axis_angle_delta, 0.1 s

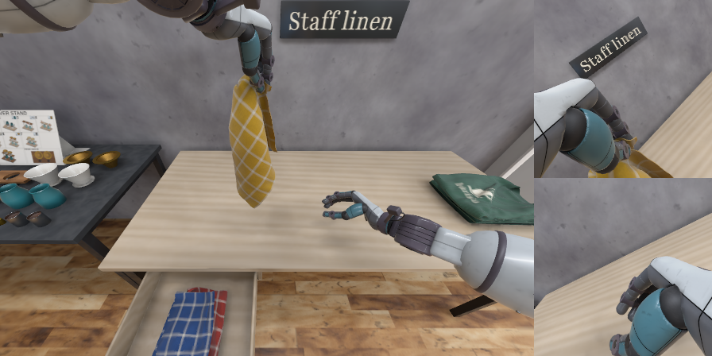R 622 -221 959, 22 85 -48, 97 -26 -1, 32, tips 21 32 153, 30 85 155, 6 85 155. L 657 15 1358, 33 -15 -93, -85 38 -37, 0, tips 21 -54 151, 30 -67 155, 6 -68 155. Base. Head 0 40. Camera 198 0 1458, 77 0 -64, 0 -100 0

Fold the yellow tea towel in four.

right gripper: 3.2; thumb: 0.0 0.1 0.0
left position: 0.0 0.0 0.0; thumb: 0.5 -3.1 -1.5; index: -0.2 2.6 -1.3; middle: 0.1 1.3 -0.6
base: 0.0 0.0 0.0
